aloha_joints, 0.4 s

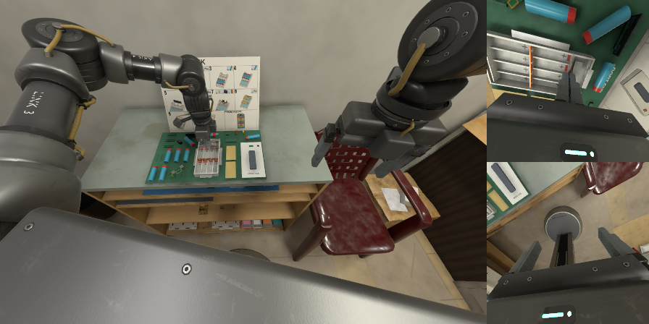R joints 153 21 -118 135 -46 39 -155, 337 -146 1171, 0 0 -100, 0 -100 0, 110. L joints 102 31 -116 98 -69 7 81, 539 255 921, 0 0 -100, 97 25 0, 1. Torso joints 745. Base. Camera 121 15 1431, 57 12 -81, 21 -98 0
[1.775, 0.542, -2.028, 1.712, -1.202, 0.124, 1.406, 0.01, 2.662, 0.371, -2.059, 2.362, -0.801, 0.681, -2.701, 1.00, 0.745, 0.000, 0.000, 0.000]

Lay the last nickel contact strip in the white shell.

[1.769, 0.542, -2.029, 1.708, -1.199, 0.120, 1.403, 0.00, 2.662, 0.371, -2.059, 2.361, -0.801, 0.681, -2.702, 1.00, 0.745, 0.000, 0.000, 0.000]
